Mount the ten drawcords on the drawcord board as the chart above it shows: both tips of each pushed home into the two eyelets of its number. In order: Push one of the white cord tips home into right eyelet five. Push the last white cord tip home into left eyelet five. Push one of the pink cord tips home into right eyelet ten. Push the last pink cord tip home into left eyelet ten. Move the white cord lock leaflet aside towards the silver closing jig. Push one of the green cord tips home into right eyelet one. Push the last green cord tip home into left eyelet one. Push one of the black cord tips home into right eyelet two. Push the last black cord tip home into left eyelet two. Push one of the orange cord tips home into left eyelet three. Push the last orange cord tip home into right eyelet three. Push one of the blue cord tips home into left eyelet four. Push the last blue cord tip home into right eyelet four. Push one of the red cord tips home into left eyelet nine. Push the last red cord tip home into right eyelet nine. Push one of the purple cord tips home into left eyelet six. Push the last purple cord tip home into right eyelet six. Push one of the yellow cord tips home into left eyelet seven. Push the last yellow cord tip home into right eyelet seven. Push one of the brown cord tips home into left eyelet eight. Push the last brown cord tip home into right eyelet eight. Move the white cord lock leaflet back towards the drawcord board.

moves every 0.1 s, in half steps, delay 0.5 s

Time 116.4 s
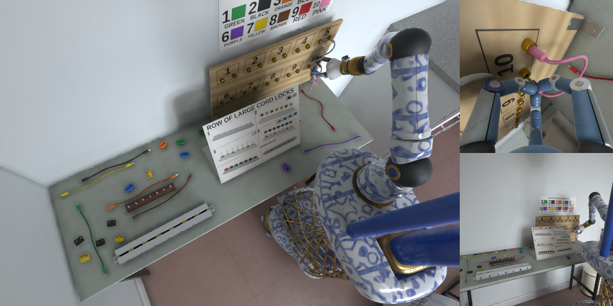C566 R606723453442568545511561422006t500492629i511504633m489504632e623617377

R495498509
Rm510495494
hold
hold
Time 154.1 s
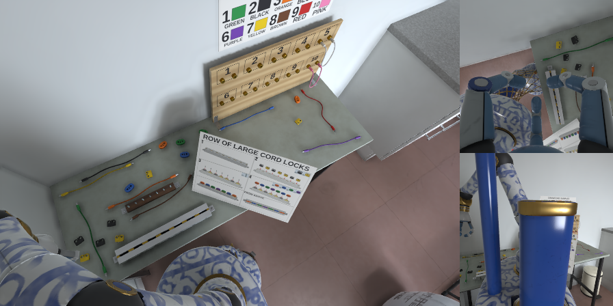C566 R393683242493597476523525594034t500475633i522513633m479512632e466589228

R475544536525410517500t500505497i492496496m507496496
R477546536526410514500t500501500i499500500m501499500
R475546534526410512500t500504499i496498498m504498498
R475544534525410508500t500498502i504502503m496502503
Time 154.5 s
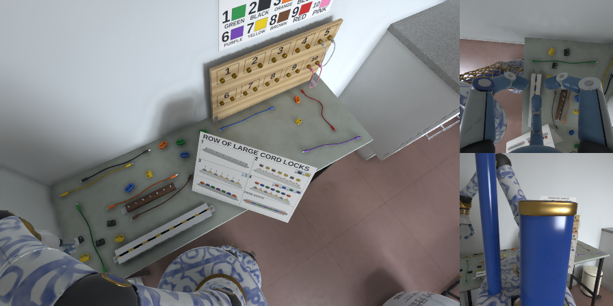C566 R389690247491598482477515596027t500478632i518511632m482511632e462592232

R475544536527410506500
R475546538527410506500
R477546536529410504500i502501501
R477546534530410500500
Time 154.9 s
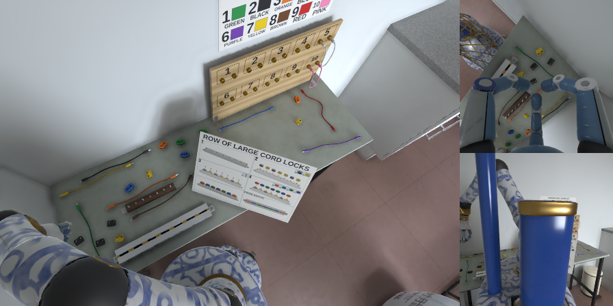C566 R384700255488599493422495562018t500481631i514508630m486508630e457596237

R475544534530412498500
R475544536530412496500
R475546536531412493500
R475546536533414491500
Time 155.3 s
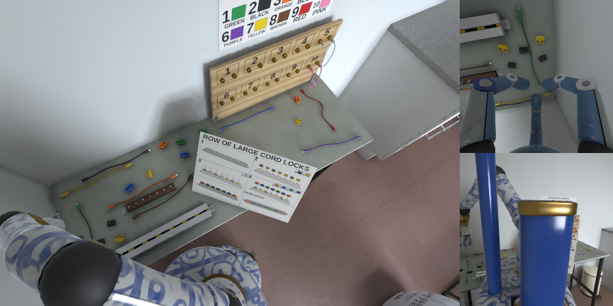C566 R378710263485599502401485499024t500479632i517510632m483510632e451602243

R475546536533414489500
R475544536534414485500
R477546536536414483500
R475546536536414483500
